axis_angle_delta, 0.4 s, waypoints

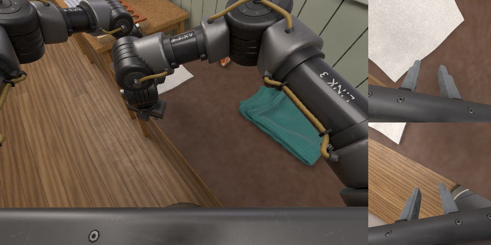R 472 121 111, 30 8 -95, -22 -96 -15, 34. L 686 110 111, 17 -34 -93, -27 -92 29, 34. Base. Head 0 57. Camera 120 2 612, 54 0 -84, 0 -100 0

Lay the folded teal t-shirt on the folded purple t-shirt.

right position: 0.0 -0.3 0.0; rotation: 0.97 -0.22 0.11 0.1
left position: 0.0 -0.3 0.1; rotation: 0.99 -0.13 -0.03 0.1
base: 2.4 0.0 -1.3
